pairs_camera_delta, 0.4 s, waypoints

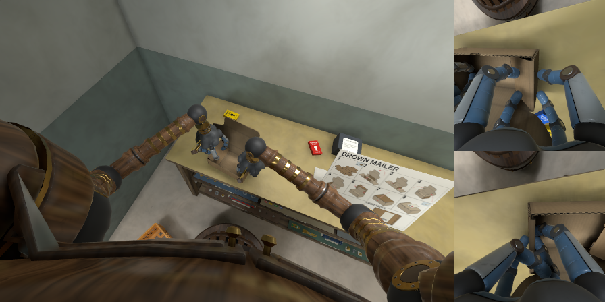R 118 102 956, 3 41 91, -22 -89 41, 0, tips 0 36 116, 21 1 180, 2 19 182, -13 -1 180. L -59 -5 982, 22 52 83, -95 29 7, 55, tips 0 37 179, 41 0 180, 0 -37 179, -37 0 179. Base. Camera 917, 0 -49 -87

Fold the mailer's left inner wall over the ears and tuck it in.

R: position x=+1 y=+5 z=+8 rotation rx=-0.4 ry=+0.3 rz=-0.3 thumb thumb_x=+0 thumb_y=-6 thumb_z=+15 index index_x=-5 index_y=-5 index_z=-3 middle middle_x=-4 middle_y=-11 middle_z=-4 ring ring_x=+12 ring_y=+3 ring_z=-6 | L: position x=+0 y=+4 z=+9 rotation rx=+3.7 ry=-5.4 rz=+2.2 grip=+1 thumb thumb_x=+0 thumb_y=+0 thumb_z=+0 index index_x=-15 index_y=+3 index_z=-6 middle middle_x=+0 middle_y=+0 middle_z=+0 ring ring_x=+0 ring_y=+0 ring_z=+0 | base forward=+0 left=+0 turn_left=+0.0
